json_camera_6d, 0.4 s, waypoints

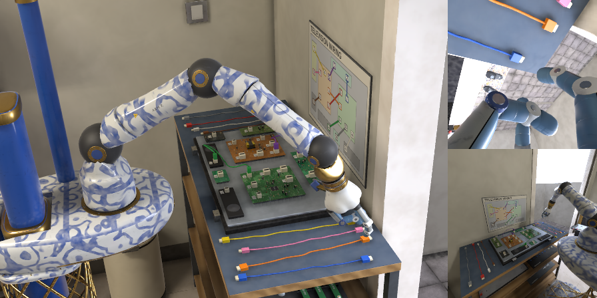R 330 198 1550, 42 76 49, 90 -43 -10, 41, tips 0 28 102, 25 14 147, -24 14 146. Base. Camera 1053, -6 -87 -49
{"arm": {"position": [0.330, 0.198, 1.550], "rotation": [-0.139, -0.482, 0.865, 0.897, -0.431, -0.096], "gripper": 0.041, "thumb": [0.000, 0.028, 0.102], "index": [0.025, 0.014, 0.147], "middle": [-0.024, 0.014, 0.146]}, "base": [0.000, 0.000, 0.000]}

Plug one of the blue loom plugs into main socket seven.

{"arm": {"position": [0.345, 0.250, 1.574], "rotation": [-0.141, -0.474, 0.869, 0.703, -0.666, -0.249], "gripper": 0.041, "thumb": [0.000, 0.028, 0.102], "index": [0.025, 0.014, 0.147], "middle": [-0.024, 0.015, 0.146]}, "base": [0.000, 0.000, 0.000]}
